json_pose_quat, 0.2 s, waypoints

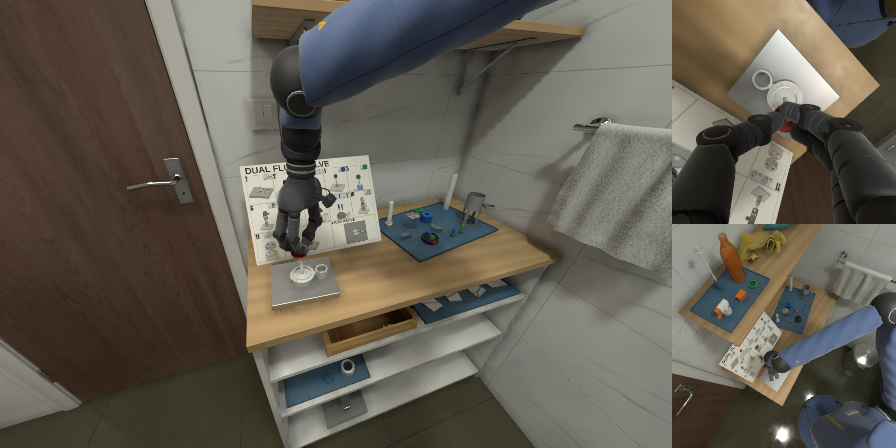R 555 229 133, -2 8 -100, -94 35 4, 1, tips 0 -12 176, 15 4 176, -15 19 178. Base. Head 16 31. Camera 141 23 461, 83 23 -51, 27 -96 0
{"arm": {"position": [0.555, 0.229, 0.133], "rotation": [0.015, -0.570, 0.821, 0.035], "gripper": 0.001, "thumb": [0.000, -0.012, 0.176], "index": [0.015, 0.004, 0.176], "middle": [-0.015, 0.019, 0.178]}, "base": [0.000, 0.000, 0.000], "head": [0.275, 0.535]}

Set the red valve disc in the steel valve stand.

{"arm": {"position": [0.556, 0.228, 0.131], "rotation": [0.001, -0.569, 0.821, 0.036], "gripper": 0.000, "thumb": [0.000, -0.004, 0.173], "index": [0.015, 0.002, 0.174], "middle": [-0.015, 0.009, 0.175]}}
